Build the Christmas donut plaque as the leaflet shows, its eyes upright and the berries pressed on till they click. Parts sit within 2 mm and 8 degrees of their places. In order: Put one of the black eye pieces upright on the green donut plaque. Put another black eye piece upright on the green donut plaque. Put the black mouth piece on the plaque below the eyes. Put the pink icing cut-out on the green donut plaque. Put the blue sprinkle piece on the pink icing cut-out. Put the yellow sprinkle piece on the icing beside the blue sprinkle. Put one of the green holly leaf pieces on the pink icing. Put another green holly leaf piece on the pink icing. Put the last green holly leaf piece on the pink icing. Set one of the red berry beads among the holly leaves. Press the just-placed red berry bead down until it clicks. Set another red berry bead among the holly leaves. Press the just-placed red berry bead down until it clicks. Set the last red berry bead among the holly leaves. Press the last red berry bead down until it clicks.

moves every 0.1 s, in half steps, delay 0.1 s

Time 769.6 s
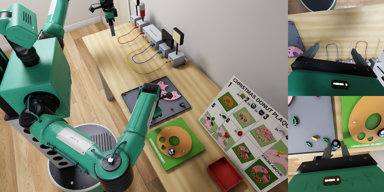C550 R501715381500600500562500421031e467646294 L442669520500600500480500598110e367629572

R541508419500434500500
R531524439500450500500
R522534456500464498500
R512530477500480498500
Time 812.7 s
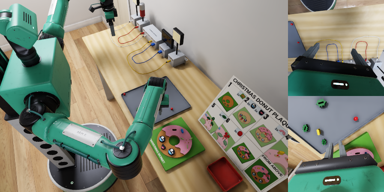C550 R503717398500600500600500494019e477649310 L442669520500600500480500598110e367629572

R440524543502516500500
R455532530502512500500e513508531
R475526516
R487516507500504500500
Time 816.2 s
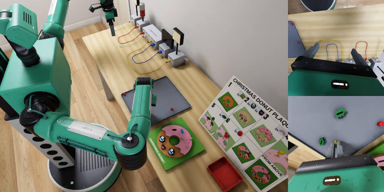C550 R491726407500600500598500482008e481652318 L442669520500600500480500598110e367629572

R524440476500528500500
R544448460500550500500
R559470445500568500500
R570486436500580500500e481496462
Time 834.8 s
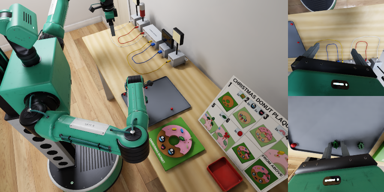C550 R480729413500600500574500433030e483653324 L442669520500600500480500598110e367629572

R498500498500500500479
hold
hold
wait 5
R498490498e500492502
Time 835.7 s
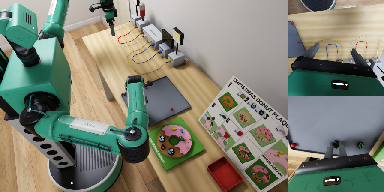C550 R480729413500600500574500433019e483653324 L442669520500600500480500598110e367629572

R500480496e498484498
R511458487502496500500
R527444470500490500500
R549448446500482502500
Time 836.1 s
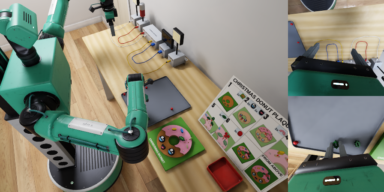C550 R483722410500600500576500435019e481648320 L442669520500600500480500598110e367629572

R569464426500476502500
R584480411500472500500
R591492404500468498500e466506433
R593498402500466500500e469504445
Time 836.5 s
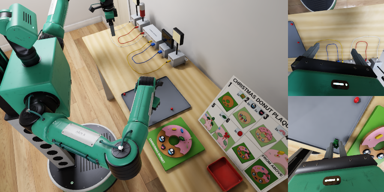C550 R499717393500600500587500451019e474648305 L442669520500600500480500598110e367629572

R593498404500466500500
R593498404500468498500
R593500404500468498500
R591500406500468500500
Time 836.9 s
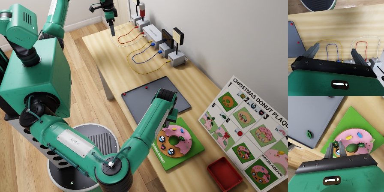C550 R516717376500600501595500470019e470649298 L442669520500600500480500598110e367629572

R588498409500468500500
R575498422500472498500e496500496
R562500435500476498500
R544504454498482498500
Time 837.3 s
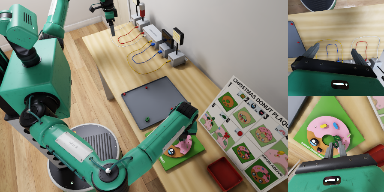C550 R535717356499600501600501493019e467651294 L442669520500600500480500598110e367629572

R529512468498490498500
R513514485
R505510494500498500500
R500504498
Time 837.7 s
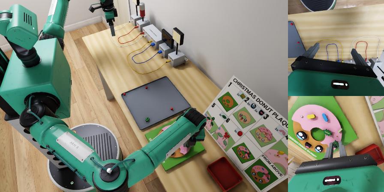C550 R539720352500600500600500498019e468653295 L442669520500600500480500598110e367629572

hold
R498498500
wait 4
R496498502
hold
hold
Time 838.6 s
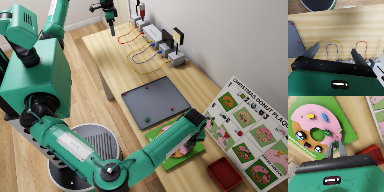C550 R539720352500600500600500498019e468653295 L442669520500600500480500598110e367629572

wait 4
R498500498
R498502498
R498504498
R498504498
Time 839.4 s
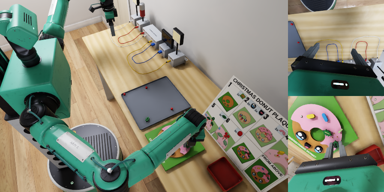C550 R539720352500600500600500498019e468653295 L442669520500600500480500598110e367629572

R498504498
R498502500
hold
R498500500
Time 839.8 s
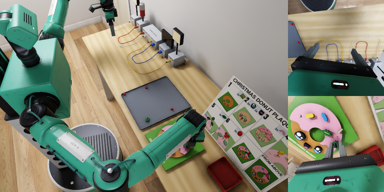C550 R539721352500600500600500498019e468653295 L442669520500600500480500598110e367629572

hold
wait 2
R498504500
R498508500
R498508500
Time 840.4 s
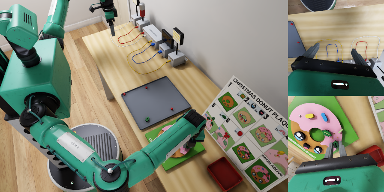C550 R539722352500600500600500498019e468654295 L442669520500600500480500598110e367629572

R498504500
hold
R498500500500500500510
R498500500500500500508
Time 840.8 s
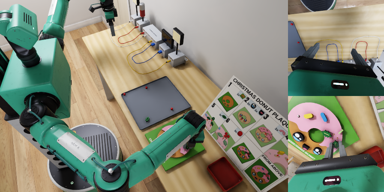C550 R539723352500600500600500498019e468654295 L442669520500600500480500598110e367629572

hold
hold
R498496498
R498488500
